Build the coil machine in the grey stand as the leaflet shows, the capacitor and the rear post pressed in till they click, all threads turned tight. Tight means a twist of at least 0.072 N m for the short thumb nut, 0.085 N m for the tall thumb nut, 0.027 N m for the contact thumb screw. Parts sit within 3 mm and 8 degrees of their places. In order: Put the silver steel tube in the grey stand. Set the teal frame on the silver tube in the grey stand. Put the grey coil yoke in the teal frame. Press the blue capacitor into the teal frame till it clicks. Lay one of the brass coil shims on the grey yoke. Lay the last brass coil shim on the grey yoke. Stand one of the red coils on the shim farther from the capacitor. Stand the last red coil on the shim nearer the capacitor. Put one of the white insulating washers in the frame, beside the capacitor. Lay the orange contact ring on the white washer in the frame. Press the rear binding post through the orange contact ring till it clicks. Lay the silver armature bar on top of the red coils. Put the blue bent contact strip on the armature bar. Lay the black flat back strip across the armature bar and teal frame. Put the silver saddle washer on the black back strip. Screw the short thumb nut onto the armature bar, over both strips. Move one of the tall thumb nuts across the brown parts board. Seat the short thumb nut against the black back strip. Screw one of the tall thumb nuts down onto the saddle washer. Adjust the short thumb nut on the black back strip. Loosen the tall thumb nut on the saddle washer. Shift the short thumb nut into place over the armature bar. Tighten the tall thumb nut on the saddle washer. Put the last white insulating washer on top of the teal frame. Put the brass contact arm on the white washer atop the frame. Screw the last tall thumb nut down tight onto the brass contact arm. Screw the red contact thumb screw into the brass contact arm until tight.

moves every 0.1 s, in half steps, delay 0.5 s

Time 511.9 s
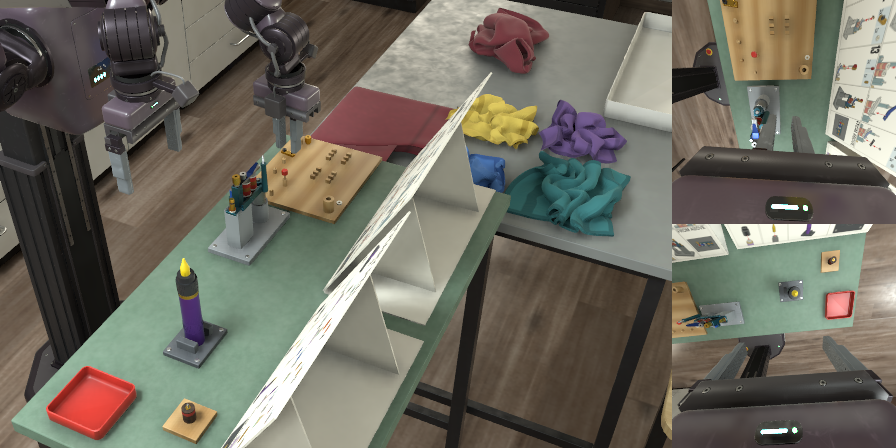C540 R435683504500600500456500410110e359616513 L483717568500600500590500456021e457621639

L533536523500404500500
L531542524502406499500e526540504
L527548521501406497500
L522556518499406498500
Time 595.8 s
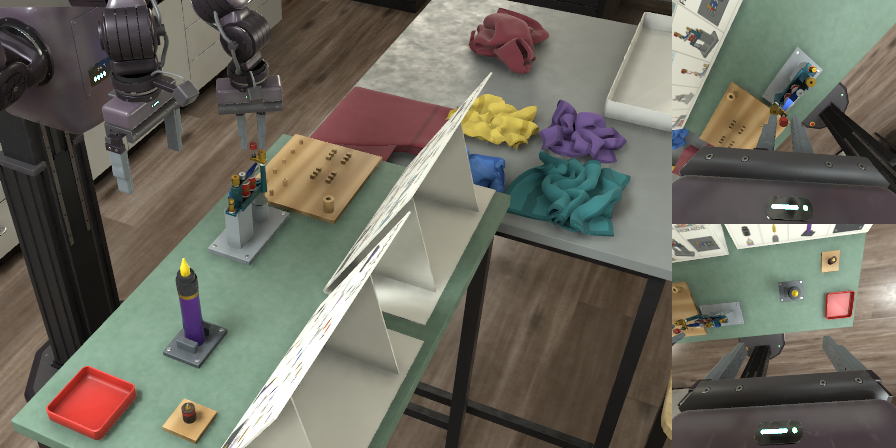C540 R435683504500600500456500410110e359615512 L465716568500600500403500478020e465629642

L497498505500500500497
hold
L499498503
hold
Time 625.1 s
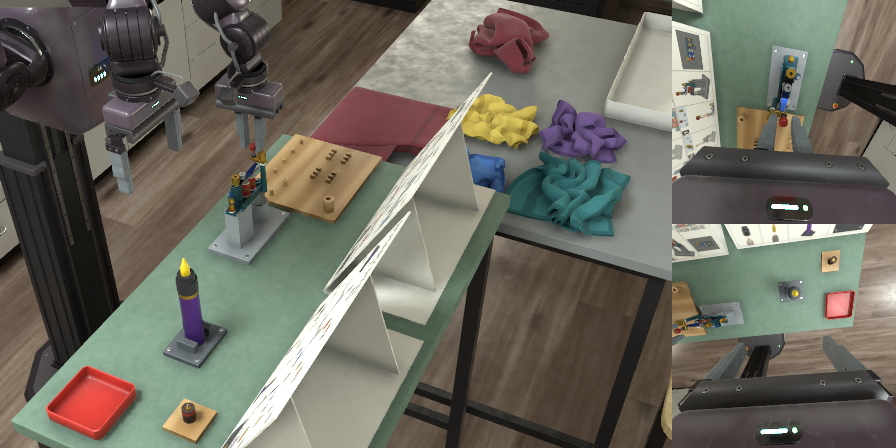C540 R435683504500600500456500410110e359615512 L465717568500600499404500528020e466629642

hold
hold
L499498503500546500500e488486495
L499498503500592500500
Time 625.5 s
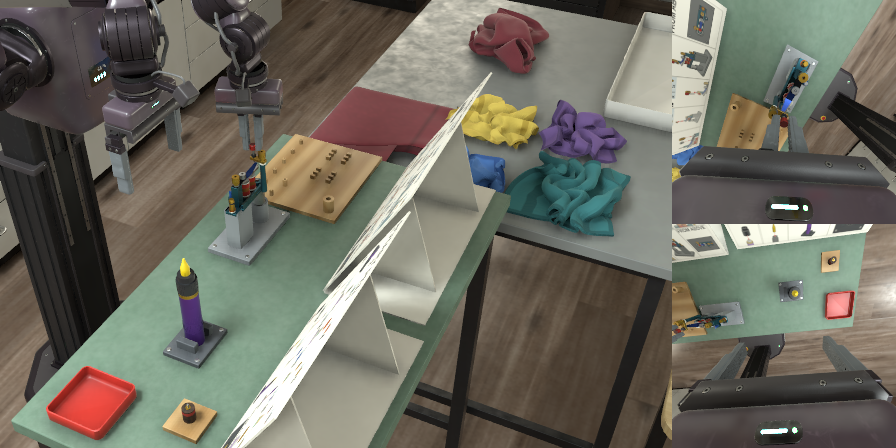C540 R435683504500600500456500410110e359615512 L465717568500600499400500509011e467631642

L497498503500606500500
L497498503500608500500e479476494
L499498504500608500500
L499498504500608500500e475476493
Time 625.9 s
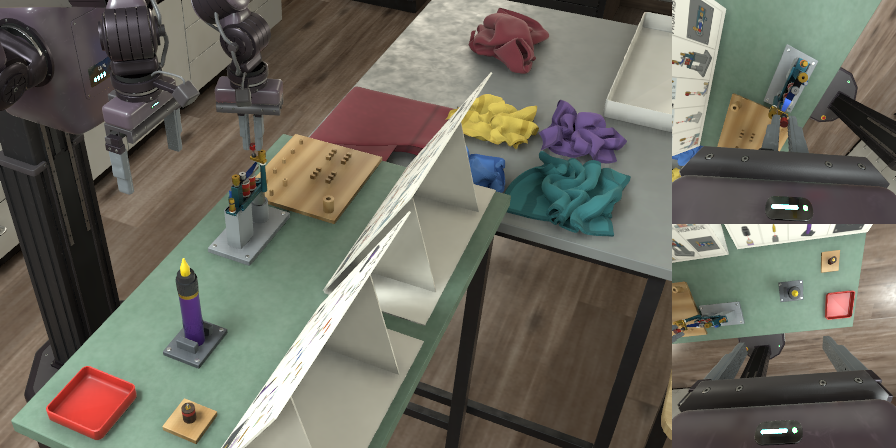C540 R435683504500600500456500410110e359615512 L465717568500600499401500514011e467631642

L499498503501608502500
L499498503501608502500
L499498503500606500500e472478492
L499498504500606500500
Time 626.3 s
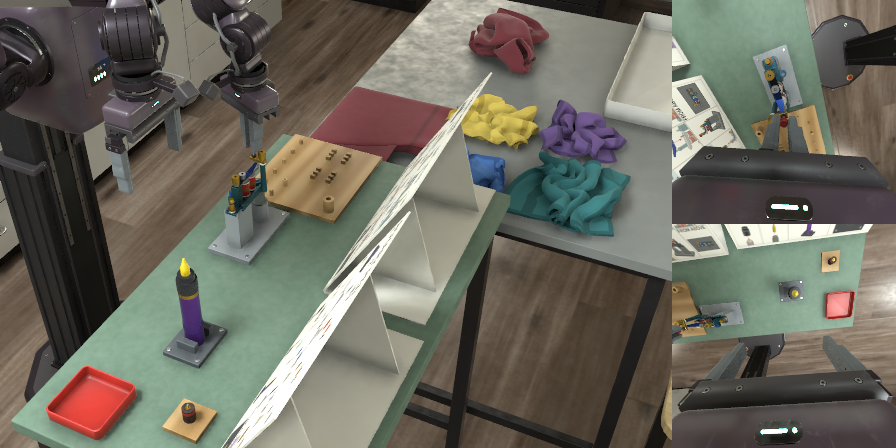C540 R435683504500600500456500410110e359615512 L465717568500600500434500575011e463626642

L499498504500608500500
L499498503498608501500e468478491
L499498503498608501500
L499498504500608500500e485492492
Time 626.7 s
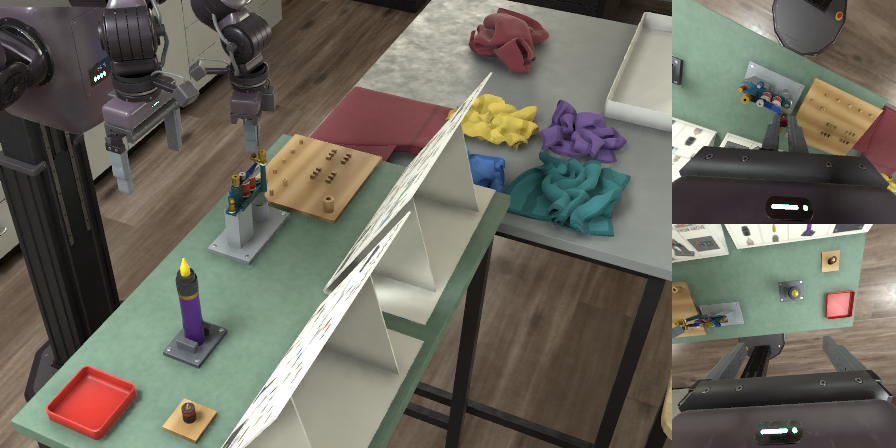C540 R435683504500600500456500410110e359615512 L465717568499600501512499599011e458621640

L499498503500608500500e501502496
L501498502500606500500e505504496
L499498503501606502500
L499498503501608502500e497500497
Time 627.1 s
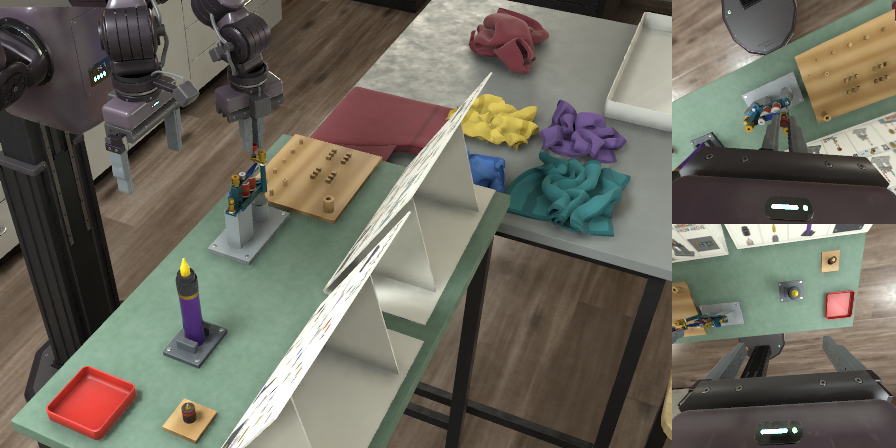C540 R435683504500600500456500410110e359615512 L465717568500600501587500550011e451615639

L497498503500608500500e506504500
L497498503500608500500e504504499
L499498504500608500500e499502498
L499498504501608502500
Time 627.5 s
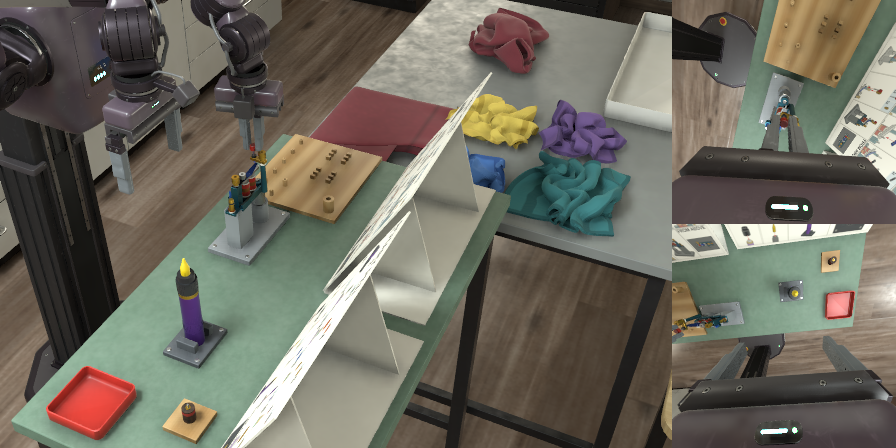C540 R435683504500600500456500410110e359615512 L465717568501600501596500470011e449614639

L499500504501608502500
L499500503500600500500
L499498503500562500500
L499498504500522500500
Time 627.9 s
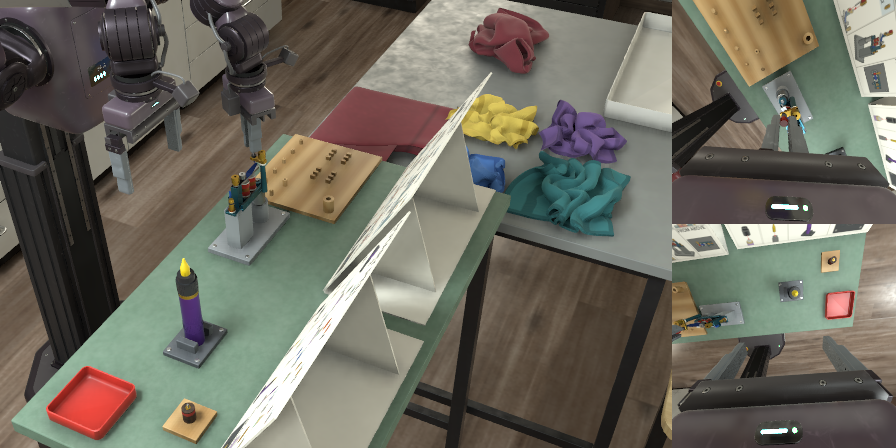C540 R435683504500600500456500410110e359615512 L465717568501600500552500414011e448614639

hold
hold
L499498503500500500508
hold
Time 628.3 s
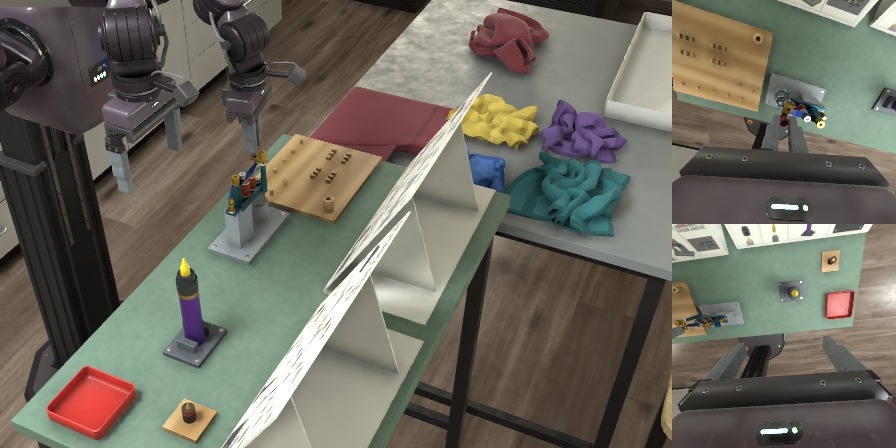C540 R435683504500600500456500410110e359615512 L465717568501600500469500405011e444611638

hold
hold
hold
hold
L499496504
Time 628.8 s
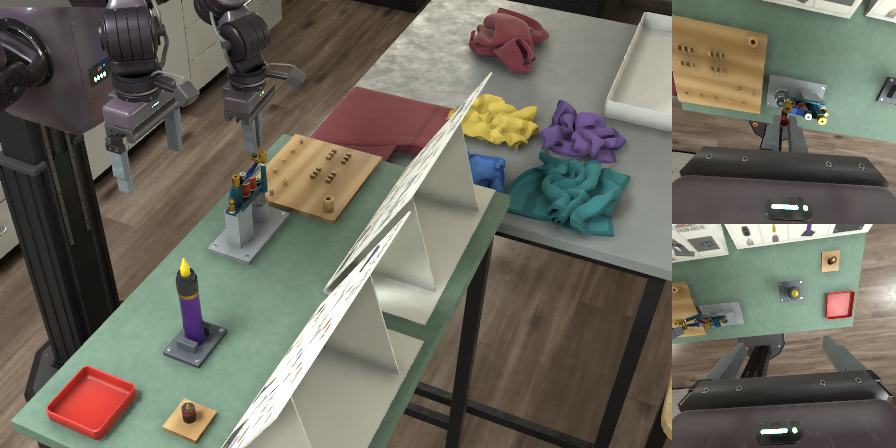C540 R435683504500600500456500410110e360615513 L465717568500600500465500406011e443611638

L499480504
L497464505
L494458514
L490460528500500500521
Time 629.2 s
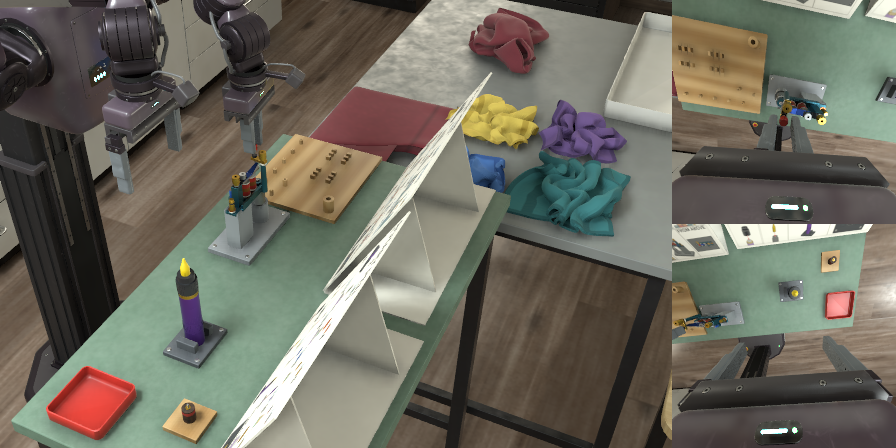C540 R435683504500600500456500410110e360615512 L465717568501600500465500406019e443611638

L487460540
L485460545e492486547
L481468548e508494552
L482474550e518502551
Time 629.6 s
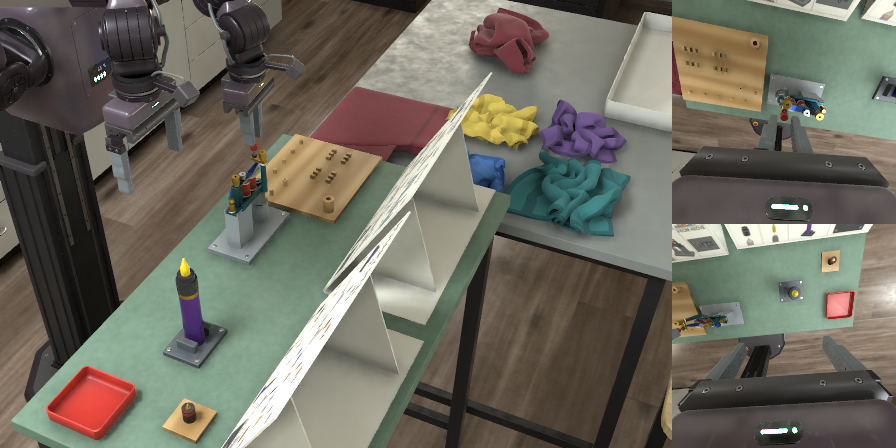C540 R435683504500600500456500410110e360615512 L465712568501600500465500406019e441610639

L486480542e520504542
L489486533e516506531
L493494519e511506513
L496498508
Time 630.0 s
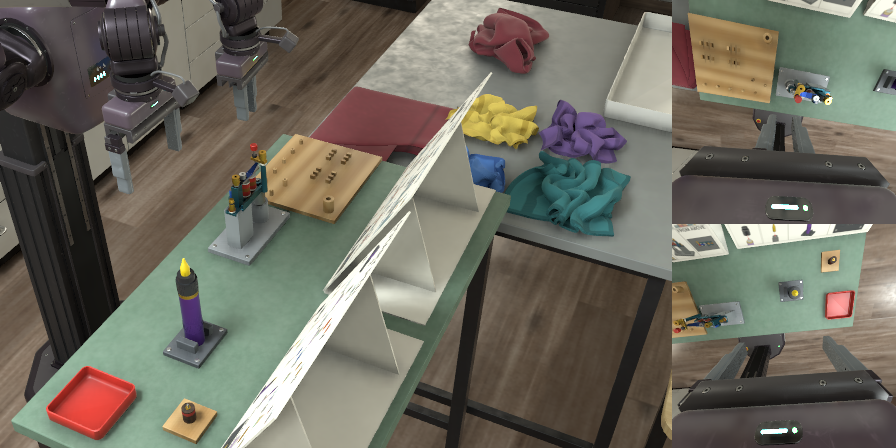C540 R435683504500600500456500410110e360615512 L462703576501600499465500406029e438606649

hold
hold
hold
hold
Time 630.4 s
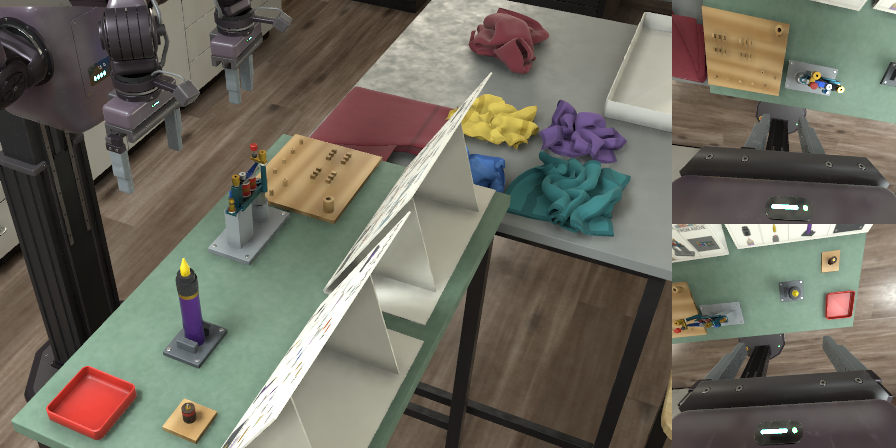C540 R435683504500600500456500410110e360615512 L460699584501600499465500406040e441606660

hold
hold
hold
hold
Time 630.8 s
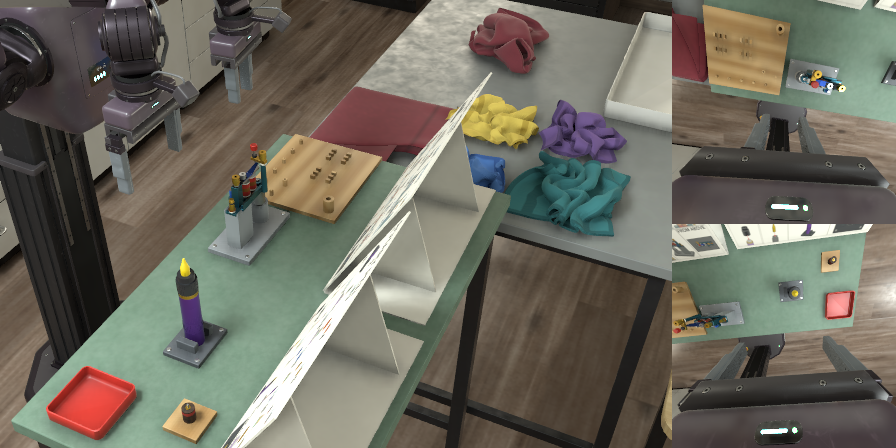C540 R435683504500600500456500410110e360615512 L459699584501600500465500406040e442607660

hold
hold
hold
hold
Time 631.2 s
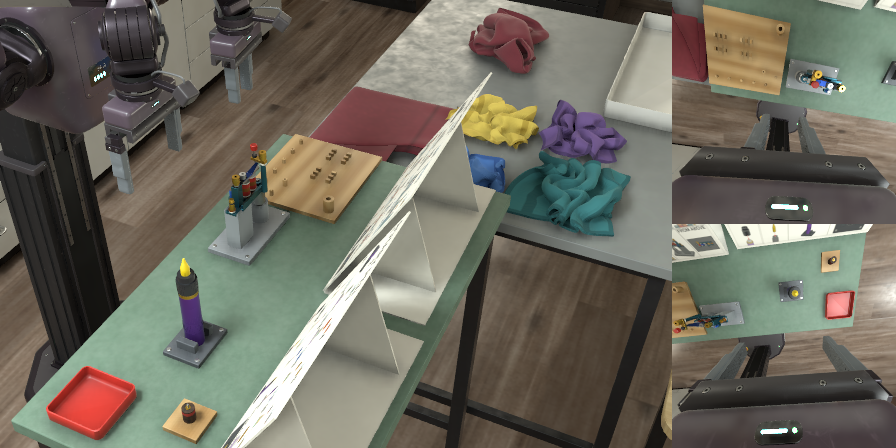C540 R435683504500600500456500410110e360615512 L459699585501600500465500406040e442607660

hold
hold
hold
hold
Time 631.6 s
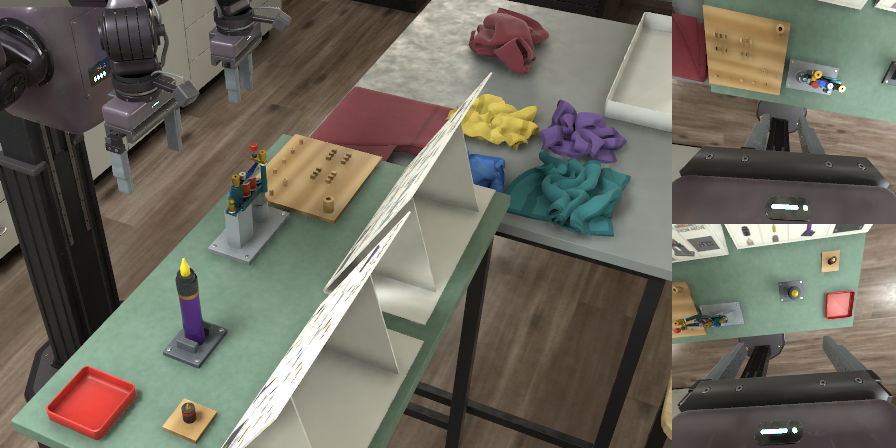C540 R435683504500600500456500410110e360615512 L459699584501600500465500406040e442607660

done
